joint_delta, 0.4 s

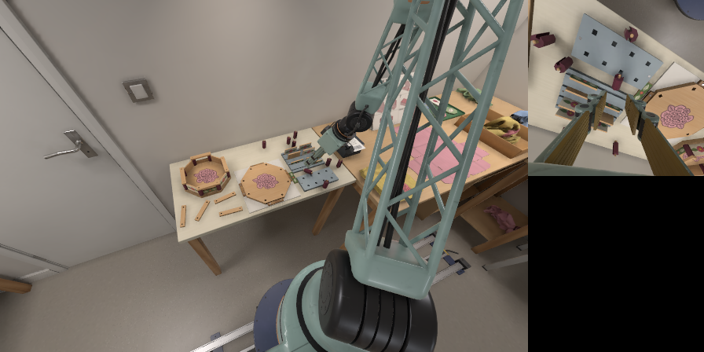R joints 37 40 133 99 20 24, 587 -278 107, 34 17 -93, -37 93 3, 42. Torso joints 163. Camera 51 183 807, 59 -23 -78, -36 -93 0

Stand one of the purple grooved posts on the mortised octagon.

R496512501540486532500
